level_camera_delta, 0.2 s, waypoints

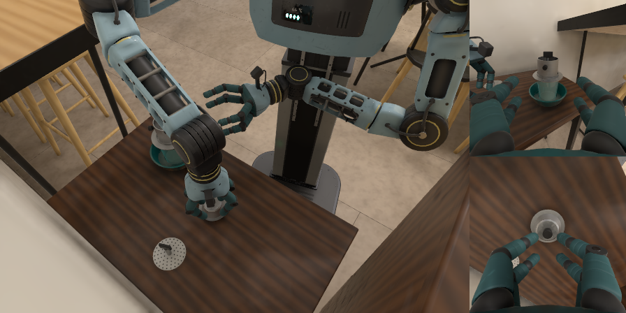R -78 597 314, -1 100 0, 98 1 17, 26, tips 19 -21 131, 19 21 131, -19 21 131, -19 -21 131. L -70 537 537, -92 7 -38, -38 -1 93, 86, tips 19 51 131, 19 -51 131, -19 -51 131, -19 52 131. Base. Camera 654, -4 80 60, 100 5 0

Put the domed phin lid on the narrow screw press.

R499512501500500500500t500500500i500500500m500500500r500500500 L500500500500500500501t500500500i500500500m500500500r500500500 B500500500
